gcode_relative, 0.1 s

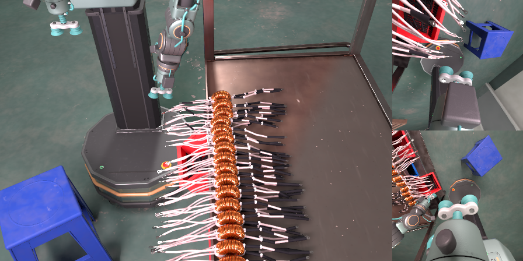R 459 5 370, 0 0 -100, 0 -100 0, 40. L 378 206 85, 10 -28 -95, 28 -91 30, 40. Camera 1309 352 847, -71 -3 -70, 0 100 -4

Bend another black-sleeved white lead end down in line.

T2 G91 G1 X8.9 Y3.3 Z8.3 A-3.1 B-2.1 C1.3 S40.0
